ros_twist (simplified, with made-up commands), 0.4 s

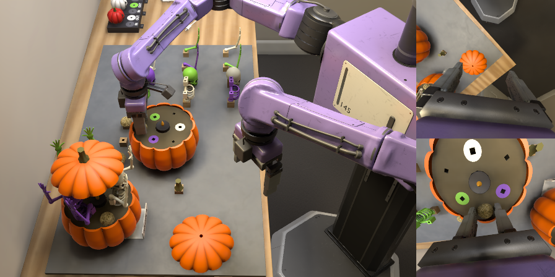R 509 -413 137, 0 0 -100, 52 86 0, 39. L 424 -23 292, 0 0 -100, 0 100 0, 94. Base. Camera 817 428 1100, -34 -55 -76, -84 54 -2

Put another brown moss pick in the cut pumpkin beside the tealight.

right_twist: {linear: {x: 0.083, y: -0.009, z: 0.039}, angular: {x: 0.00, y: 0.00, z: -0.04}}
right_gripper: {position: 0.047}
left_twist: {linear: {x: 0.000, y: 0.000, z: 0.000}, angular: {x: 0.00, y: 0.00, z: 0.00}}
left_gripper: {position: 0.094}
cmd_vel: {linear: {x: 0.000, y: 0.000}, angular: {z: 0.000}}
